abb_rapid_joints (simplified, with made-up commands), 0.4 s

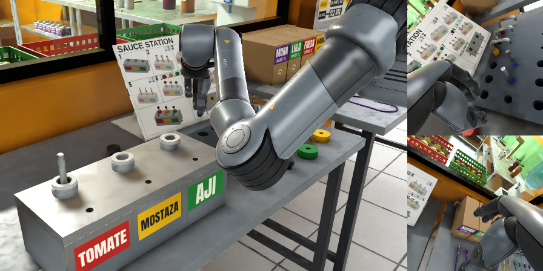R joints 12 79 31 132 74 -113 57, 432 -396 466, -1 0 -100, 90 -43 -1, 96, tips 17 -13 122, 29 106 123, 6 107 125, -18 107 121. L joints 19 43 -29 125 51 -73 0, 505 100 154, 1 0 -100, -60 80 0, 28, tips 16 -25 123, 26 -69 125, 6 -69 125, -13 -40 67. Torso joints 690. Base. Camera -67 907 543, 51 -74 -43, -82 -58 3
T_ROB_R: MoveAbsJ [11.7,79.1,30.9,132.1,74.1,-112.7,56.6], v10, fine, tool0;
T_ROB_R: g_MoveTo 96.0;
T_ROB_R: Set_thumb [16.9,-12.7,121.9];
T_ROB_R: Set_index [29.1,106.0,123.5];
T_ROB_R: Set_middle [5.6,107.0,124.6];
T_ROB_R: Set_ring [-18.0,106.8,121.1];
T_ROB_L: MoveAbsJ [19.4,42.8,-29.5,124.5,50.6,-73.3,-0.4], v10, fine, tool0;
T_ROB_L: g_MoveTo 27.5;
T_ROB_L: Set_thumb [16.5,-24.9,123.4];
T_ROB_L: Set_index [25.5,-68.9,124.8];
T_ROB_L: Set_middle [5.6,-68.8,124.6];
T_ROB_L: Set_ring [-13.1,-40.0,66.7];
Set_torso [690.2];
Set_base [0.0,0.0,0.0];

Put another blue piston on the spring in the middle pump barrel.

T_ROB_R: MoveAbsJ [11.7,79.0,31.0,132.1,74.1,-112.7,56.6], v10, fine, tool0;
T_ROB_L: MoveAbsJ [26.0,32.8,-41.6,119.4,41.8,-73.2,5.3], v300, fine, tool0;
T_ROB_L: g_MoveTo 27.8;
T_ROB_L: Set_thumb [16.6,-24.8,123.5];
T_ROB_L: Set_index [25.4,-69.0,125.0];
T_ROB_L: Set_middle [5.6,-69.5,124.6];
T_ROB_L: Set_ring [-13.2,-40.0,66.8];
Set_base [0.0,0.1,0.0];
